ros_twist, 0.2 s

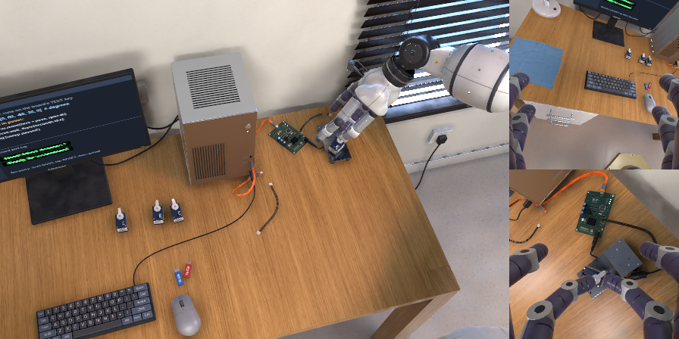R 753 -674 96, 27 46 -85, 38 -86 -34, 146, tips 29 -86 235, 29 85 235, -29 29 234, -29 -10 231. L 698 456 355, 60 -47 -65, -38 -88 29, 202, tips 29 117 235, 29 -117 235, -29 -117 235, -29 117 235. Camera 264 196 1451, 35 -37 -86, -69 -72 3

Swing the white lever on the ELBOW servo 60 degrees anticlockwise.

right_twist: {linear: {x: 0.003, y: 0.004, z: 0.000}, angular: {x: 0.00, y: 0.00, z: 0.00}}
right_gripper: {position: 0.145}
right_thumb: {thumb_x: 0.000, thumb_y: 0.000, thumb_z: 0.000}
right_index: {index_x: 0.000, index_y: 0.000, index_z: 0.000}
right_middle: {middle_x: 0.000, middle_y: 0.000, middle_z: 0.000}
right_ring: {ring_x: 0.000, ring_y: 0.000, ring_z: 0.000}
left_twist: {linear: {x: -0.004, y: 0.005, z: 0.000}, angular: {x: 0.00, y: 0.00, z: 0.00}}
left_gripper: {position: 0.202}
left_thumb: {thumb_x: 0.000, thumb_y: 0.000, thumb_z: 0.000}
left_index: {index_x: 0.000, index_y: 0.000, index_z: 0.000}
left_middle: {middle_x: 0.000, middle_y: 0.000, middle_z: 0.000}
left_ring: {ring_x: 0.000, ring_y: 0.000, ring_z: 0.000}
